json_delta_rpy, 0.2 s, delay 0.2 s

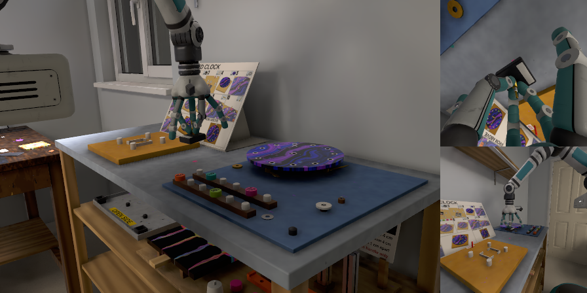R 583 269 95, 0 -1 -100, -4 100 -1, 2, tips 0 -9 146, 89 -29 145, 6 8 147, -5 6 146, -89 -29 144. Base. Camera 28 -586 295, 58 77 -24, 79 -61 -4

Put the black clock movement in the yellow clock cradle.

{"arm": {"position": {"x": -11.4, "y": 55.7, "z": -1.6}, "rotation": {"roll": 0.0, "pitch": -0.2, "yaw": 0.8}, "grip": 0.00}}
